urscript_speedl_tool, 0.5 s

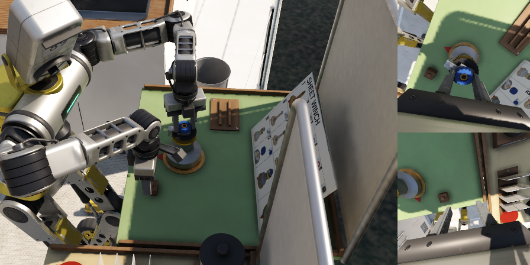R -97 1002 738, 0 100 0, -4 0 -100, 56. L -9 1033 962, 0 100 0, 96 0 29, 40. Base. Camera 1184, 2 74 67, 100 -3 0

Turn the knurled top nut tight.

speedl(in_tool([0.000, 0.000, 0.000, 0.00, 0.00, 0.00]), a=5) # right
rq_move(125) # right
speedl(in_tool([0.000, 0.000, 0.000, 0.00, 0.00, 0.03]), a=5) # left
rq_move(116) # left
set_base([0.000, 0.000, 0.000])
